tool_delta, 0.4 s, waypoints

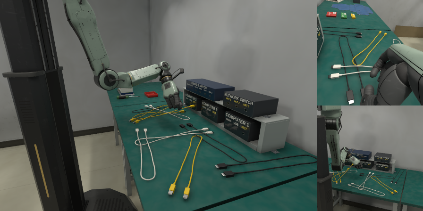R 117 309 922, 42 90 -8, -18 0 -98, 10, tips 22 36 129, 23 77 130, 8 52 89, -14 48 80. Base. Camera 1211, -1 30 95, 100 2 0

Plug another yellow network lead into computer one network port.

R490653507482499541501t500500500i500500500m500500500r500500500 B500500500
